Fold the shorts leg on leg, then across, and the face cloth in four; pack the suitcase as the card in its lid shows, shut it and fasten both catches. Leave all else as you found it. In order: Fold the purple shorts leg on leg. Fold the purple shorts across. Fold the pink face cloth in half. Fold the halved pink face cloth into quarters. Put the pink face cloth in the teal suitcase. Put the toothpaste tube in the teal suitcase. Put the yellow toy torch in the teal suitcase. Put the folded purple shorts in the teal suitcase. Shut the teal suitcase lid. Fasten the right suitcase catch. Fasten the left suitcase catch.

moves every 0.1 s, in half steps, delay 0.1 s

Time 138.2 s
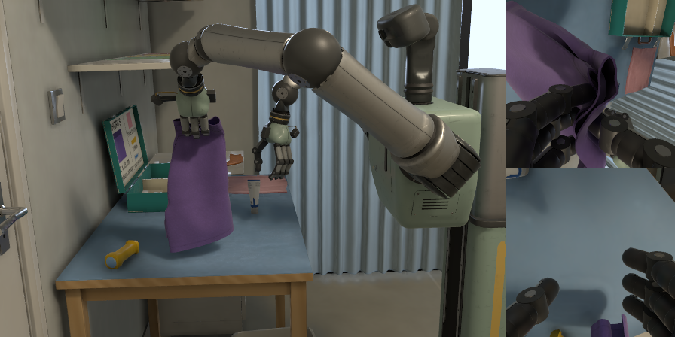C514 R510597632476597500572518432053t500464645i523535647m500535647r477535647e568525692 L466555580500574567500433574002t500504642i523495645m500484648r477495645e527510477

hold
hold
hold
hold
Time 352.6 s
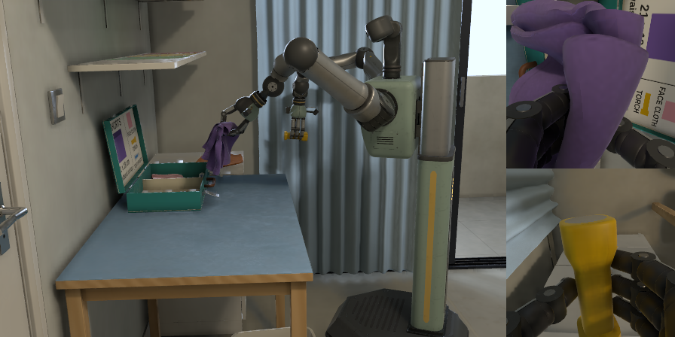C514 R551615872489599508503509400023t500481643i523522646m500522646r477523647e631528869 L474580720423564507436423506004t500509644i523496647m500487649r477479645e538514646

hold
L489498494500498500500
L475498491500494500500
L465498489500494502500
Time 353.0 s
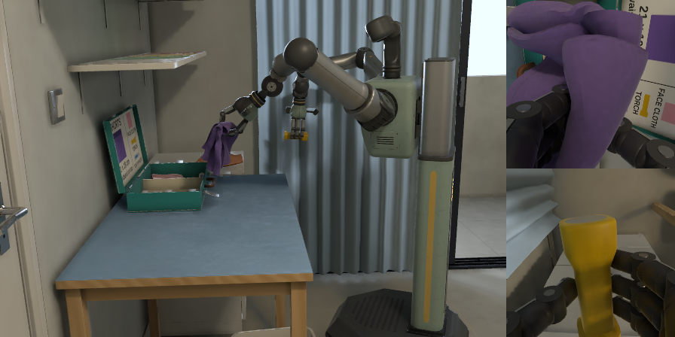C514 R551615872489599508503509400023t500481643i523522646m500522646r477523647e631528869 L473580719424564506436423505004t500509644i523496647m500487649r477479645e537514646

L463498489499494504500
L461498487501492504500
L457496486502492502500e492502511
L453496488500492502500
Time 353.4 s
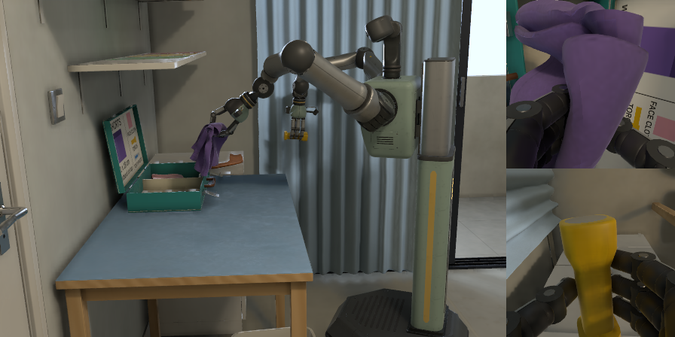C514 R551615872489599509503509400023t500481643i523522646m500522646r477523647e631528869 L462580717422563501437422501004t500509644i523496647m500487649r477479645e535516648

L451496489499492504500
L449498491501494504500
L447498491502494502500
L444498493500492502500
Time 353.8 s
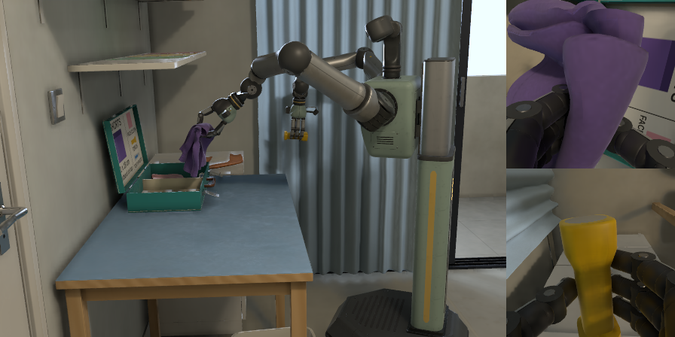C514 R551615872489599509503509400023t500481643i523522646m500522646r477523647e631528869 L451580715421562497438421498004t500509644i523496647m500487649r477479645e533518651

L444502495500492502500
L442508498500494502500
L440512498500494502500e472528529
L440516496500492502500e472532531
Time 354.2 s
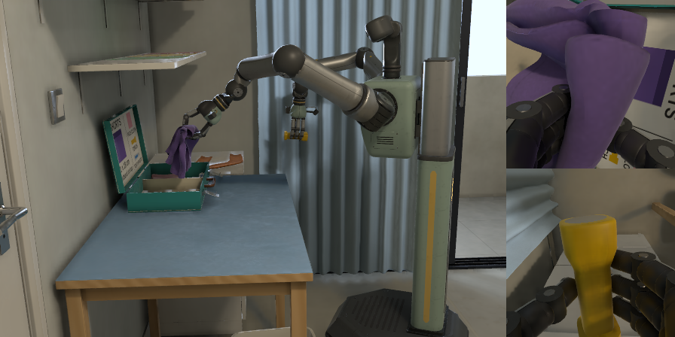C514 R551615872489599509503509400023t500481643i523522646m500522646r477523647e631528869 L439581715421562493439421495004t500509644i523496647m500487649r477479645e529519655

L440520496502494500500
L442522498502496500500e472536529
L444522499500496502500e472540531
L446526497e477532533
